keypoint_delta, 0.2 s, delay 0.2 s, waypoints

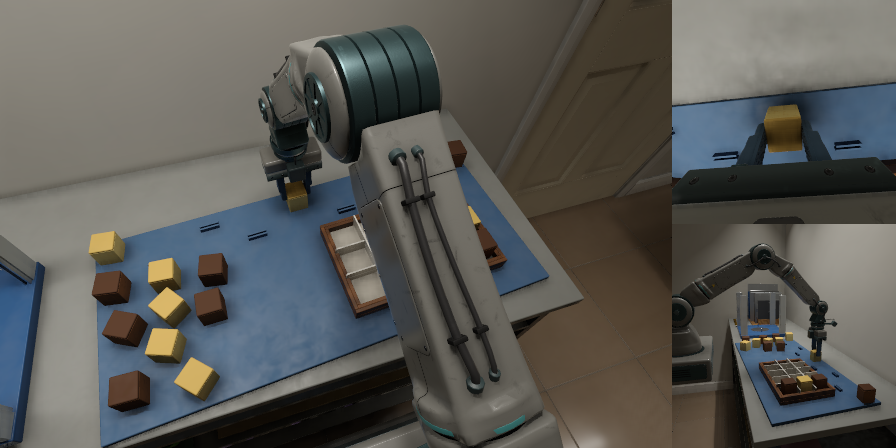R -80 641 534, 0 100 0, 94 0 34, 42. Base. Camera 696, 1 82 57, 100 -1 0

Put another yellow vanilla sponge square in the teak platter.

R510442497503500503495501500 B500500500
